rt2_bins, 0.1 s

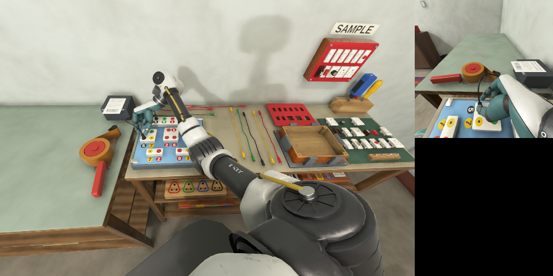R 592 -128 83, -41 46 -79, 75 66 0, 5, tips 15 32 124, 15 61 125, 6 44 72, -10 41 64, -22 40 57. Base. Head -38 46. Camera 97 -53 578, 48 -42 -77, -61 -79 5

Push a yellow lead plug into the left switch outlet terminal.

0 130 125 134 128 128 128 241 128 128 128 128 129 128 128 128 128 128 128 128 128 128 128 128 128 128 128 128
